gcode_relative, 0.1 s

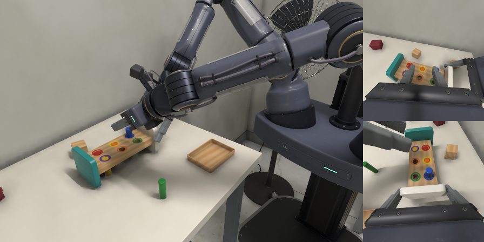R 495 -373 60, 67 9 -74, 13 -99 0, 110. L 580 -331 143, 28 -77 -57, -94 -33 -1, 46. Camera 844 232 494, -55 -67 -50, -77 64 -2

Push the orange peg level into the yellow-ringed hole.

T1 G91 G1 X-4.3 Y-0.6 Z5.6 A0.0 B0.0 C0.0 S110.0
T2 G91 G1 X-2.4 Y6.1 Z7.3 A0.0 B0.0 C0.0 S69.7
